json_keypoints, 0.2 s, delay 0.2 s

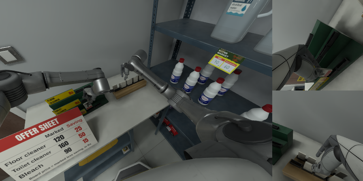R 728 -128 171, -6 25 -97, 97 25 0, 14, tips 15 29 134, 16 72 135, 7 47 79, -11 44 71. L 625 157 98, -17 48 -86, -91 -40 -4, 0, tips 17 -41 134, 18 -57 136, 7 -49 68, -11 -46 60. Base. Camera 133 -27 658, 64 -22 -73, -32 -95 0
{"right": {"points": [735.4, -157.8, 286.9, 711.7, -131.8, 170.9, 744.7, -123.4, 171.0], "thumb": [15.0, 29.4, 134.5], "index": [16.1, 72.4, 135.1], "middle": [7.1, 46.9, 79.5], "ring": [-10.6, 43.5, 71.2]}, "left": {"points": [645.4, 99.6, 201.3, 616.1, 152.8, 97.3, 634.4, 160.9, 98.2], "thumb": [17.0, -41.3, 134.0], "index": [17.8, -56.9, 135.5], "middle": [6.9, -48.8, 67.8], "ring": [-10.7, -46.2, 60.1]}, "base": [0.0, 0.0, 0.000]}

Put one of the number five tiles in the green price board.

{"right": {"points": [735.2, -157.5, 286.9, 711.8, -131.4, 170.9, 744.6, -123.0, 171.1], "thumb": [15.6, 29.4, 134.5], "index": [16.3, 71.6, 135.4], "middle": [7.0, 47.0, 79.8], "ring": [-10.6, 43.6, 71.1]}, "left": {"points": [640.1, 94.6, 190.8, 617.1, 150.3, 86.6, 635.8, 157.1, 88.0], "thumb": [19.9, -69.7, 120.6], "index": [23.6, -27.8, 120.0], "middle": [6.9, -48.5, 67.6], "ring": [-10.7, -46.1, 60.4]}}
